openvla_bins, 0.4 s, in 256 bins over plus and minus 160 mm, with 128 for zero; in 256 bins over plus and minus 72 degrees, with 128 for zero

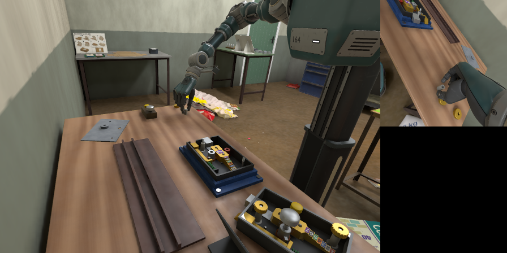R -18 -75 899, -4 90 44, -56 35 -75, 13, tips 15 27 125, 15 66 126, 6 44 74, -10 40 66, -21 39 60. Base. Camera 361, 4 -89 -45

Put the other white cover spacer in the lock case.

128 127 129 129 128 128 31 128 130 128 128 125 128 128 128 128 128 128 128 128 128 128 128 128 128
